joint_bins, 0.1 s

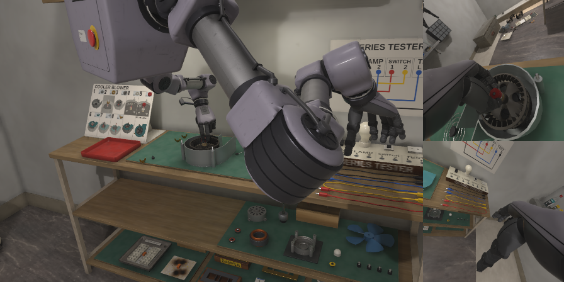R joints -24 56 140 26 -69 42, 380 -360 334, 0 0 -100, 100 0 0, 96, tips 15 -12 123, 26 105 124, 5 106 125, -16 106 122, -40 102 103. L joints 30 25 46 51 -102 -127, 432 423 104, 0 0 -100, 34 94 0, 21, tips 15 -30 124, 22 -66 125, 5 -65 125, -12 -43 56, -28 -40 51. Torso joints 650. Base. Camera -295 -772 667, 50 78 -38, 82 -56 -8

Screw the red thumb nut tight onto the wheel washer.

128 128 128 128 128 128 255 128 128 128 128 128 128 128 128 128 128 128 128 128 128 128 128 128 127 130 129 130 16 128 132 130 128 126 129 128 126 129 128 128 128 128 128 128 128 128 128 128
